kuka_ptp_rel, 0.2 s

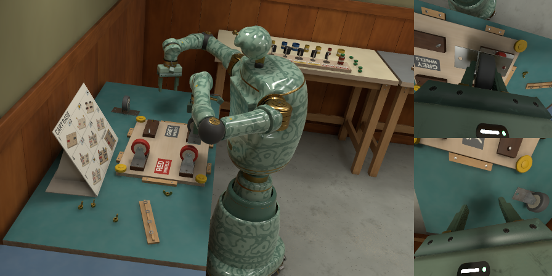R joints 110 77 -94 125 -123 115 -89, 393 -346 157, 1 0 -100, 99 15 1, 68. L joints 99 28 -78 128 141 -125 127, 344 80 175, -1 1 -100, 29 96 1, 32. Torso joints 286. Base. Camera 773 1622 1073, -26 -82 -50, -97 23 12

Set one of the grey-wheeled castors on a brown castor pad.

R: PTP_REL {A1 0.02, A2 0.01, A3 0.03, A4 0.11, A5 -0.01, A6 0.05, A7 0.07}
L: PTP_REL {A1 0.75, A2 -10.84, A3 -1.92, A4 -5.23, A5 -2.44, A6 1.96, A7 4.34}
L: GRIP(0.2)
